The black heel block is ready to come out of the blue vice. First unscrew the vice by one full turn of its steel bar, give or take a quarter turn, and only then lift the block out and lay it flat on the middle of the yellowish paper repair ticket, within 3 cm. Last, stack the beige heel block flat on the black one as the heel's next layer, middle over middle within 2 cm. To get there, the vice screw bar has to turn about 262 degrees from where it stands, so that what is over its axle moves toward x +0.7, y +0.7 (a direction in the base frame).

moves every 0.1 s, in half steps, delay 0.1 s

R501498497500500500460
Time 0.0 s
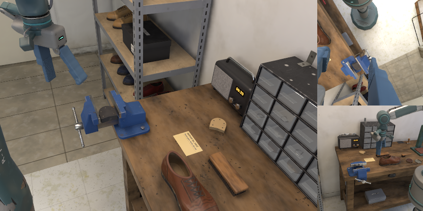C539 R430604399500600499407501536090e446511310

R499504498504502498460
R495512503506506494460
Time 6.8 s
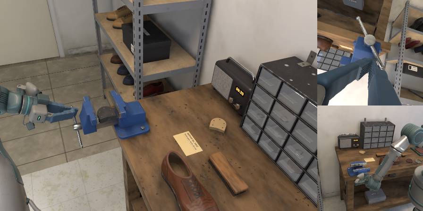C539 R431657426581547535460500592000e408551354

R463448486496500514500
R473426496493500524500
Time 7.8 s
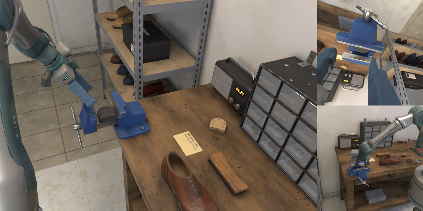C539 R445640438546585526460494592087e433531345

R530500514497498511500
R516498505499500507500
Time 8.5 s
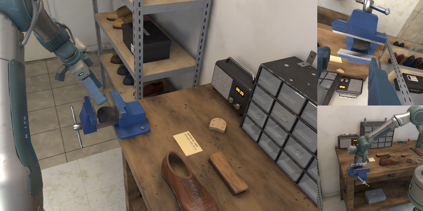C539 R451640441539589524460493591089e440531347

R506538499
R508562502
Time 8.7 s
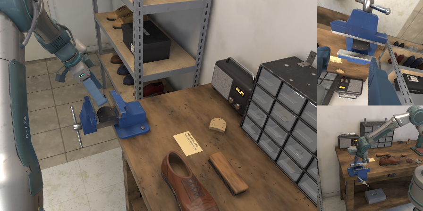C539 R451643441539589524460493592089e440532347

R512574505
R514572504500500500500
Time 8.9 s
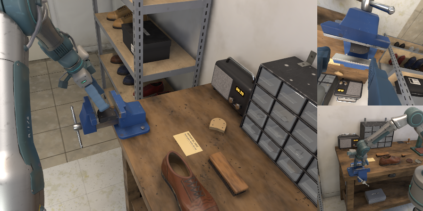C539 R452650442539589524460493592089e440535350

R515558503
R515542503
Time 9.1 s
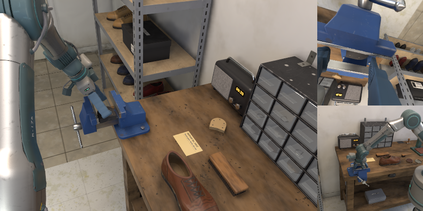C539 R454658443539589523461493592089e440539354

R514530501500500500460
R512514496500500500460
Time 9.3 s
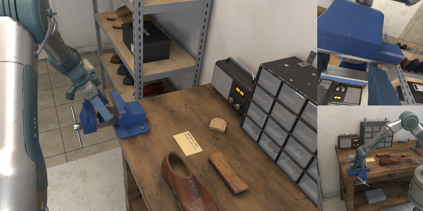C539 R455662443539589523460493592089e440541357

R508502489500498500460
hold
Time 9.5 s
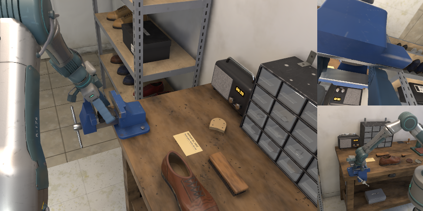C539 R456664443539589523460494591073e441542358

R503498494500500500460
R501498497500502500490
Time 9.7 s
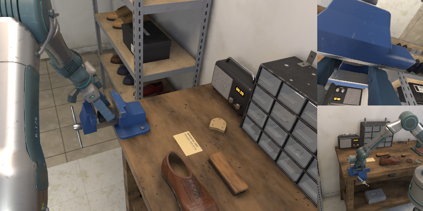C539 R456664442539589524460494591064e441542357

R502498499500500500490
R502498499502500499490
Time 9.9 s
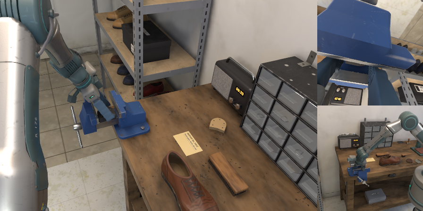C539 R457664442539589523460494592062e441542358

R502498499502500499490
hold
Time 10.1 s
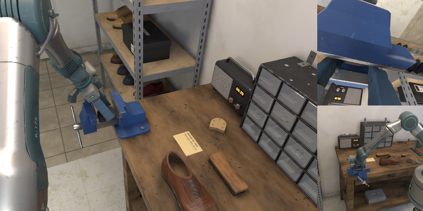C539 R457664442540589524460494591062e441542358

hold
R495490496
R492476493
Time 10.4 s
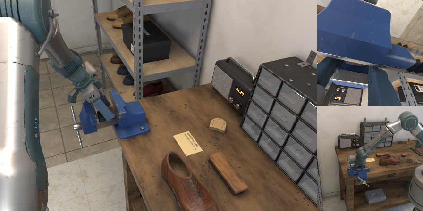C539 R456663442540589524460494591062e440542357

R494454494
R498436496
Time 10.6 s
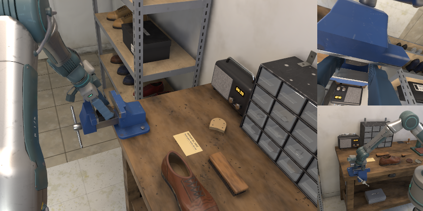C539 R455659442540589524460493591062e440539355

R501424497
R505418497
